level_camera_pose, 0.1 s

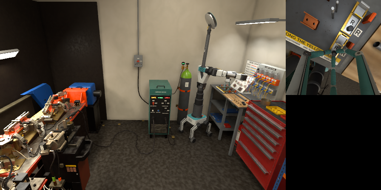R 1439 938 2663, 0 100 0, -1 0 -100, 19, tips 0 -15 199, 15 8 199, -13 8 198. Base. Camera 1830, 0 36 93, 100 0 0
R860734916500600500499500400019t500500500i500500500m500500500 B500500500

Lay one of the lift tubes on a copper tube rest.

R861727911500600500493500400040t500487501i511508501m490506501
